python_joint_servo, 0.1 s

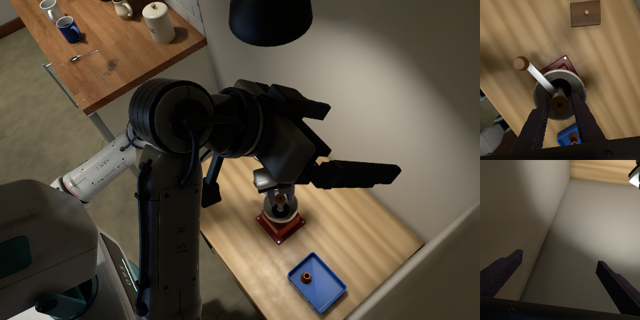R joints 151 3 -100 36 94 -98 26, 554 -142 699, 77 -18 -62, 8 98 -18, 128. L joints 110 2 -116 55 -59 82 118, 565 32 180, 0 0 -100, 95 -32 0, 39. Torso joints 398. Base. Camera 325 -302 1092, 20 48 -85, 84 -53 -10
right.servo_j([2.633, 0.056, -1.739, 0.622, 1.646, -1.708, 0.458])
right.gripper.move(0.128)
left.servo_j([1.917, 0.040, -2.026, 0.964, -1.035, 1.431, 2.056])
left.gripper.move(0.039)
torso.move(0.398)
base.move(0.000, 0.000, 0.000)

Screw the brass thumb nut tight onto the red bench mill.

left.servo_j([1.933, 0.031, -2.061, 0.963, -1.000, 1.417, 2.404])
left.gripper.move(0.000)
